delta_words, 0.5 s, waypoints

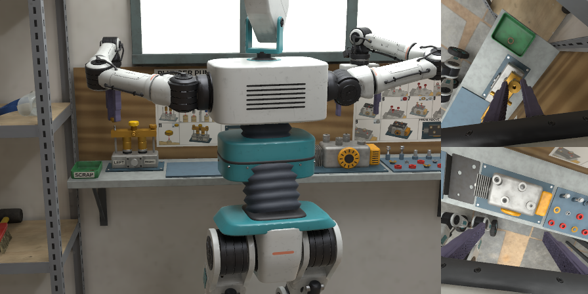R 475 410 2115, 0 100 0, 98 0 19, 128. L -388 441 2190, 0 100 0, -71 0 70, 27. Base. Camera 631, 0 25 97, 100 1 0

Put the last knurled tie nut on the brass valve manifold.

L down 18 tipaway 0 close 27 B500500500
